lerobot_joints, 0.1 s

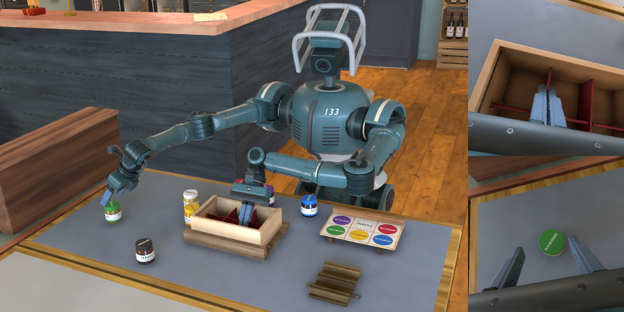R joints 89 19 -77 29 -137 92 84, 677 -399 95, 14 -57 -81, -97 -22 -1, 69. L joints 84 12 -88 97 -134 95 94, 532 6 52, 61 13 -78, 21 -98 0, 2. Torso joints 266. Base. Camera 1530 836 840, -70 -59 -40, -63 78 -5
{"right_j1.pos": 88.9, "right_j2.pos": 18.7, "right_j3.pos": -76.7, "right_j4.pos": 28.6, "right_j5.pos": -137.4, "right_j6.pos": 91.7, "right_j7.pos": 84.4, "right_grip.pos": 63, "left_j1.pos": 83.7, "left_j2.pos": 12.1, "left_j3.pos": -87.8, "left_j4.pos": 96.5, "left_j5.pos": -134.4, "left_j6.pos": 95.3, "left_j7.pos": 93.9, "left_grip.pos": 2, "t1.pos": 266.3, "forward.pos": 0.0, "left.pos": 0.0, "turn_left.pos": 0.0}

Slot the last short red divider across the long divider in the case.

{"right_j1.pos": 88.9, "right_j2.pos": 18.7, "right_j3.pos": -76.7, "right_j4.pos": 28.6, "right_j5.pos": -137.4, "right_j6.pos": 91.6, "right_j7.pos": 84.3, "right_grip.pos": 63, "left_j1.pos": 83.0, "left_j2.pos": 12.2, "left_j3.pos": -88.3, "left_j4.pos": 96.5, "left_j5.pos": -135.1, "left_j6.pos": 94.8, "left_j7.pos": 94.3, "left_grip.pos": 0, "t1.pos": 266.3, "forward.pos": -0.1, "left.pos": 0.0, "turn_left.pos": 0.0}
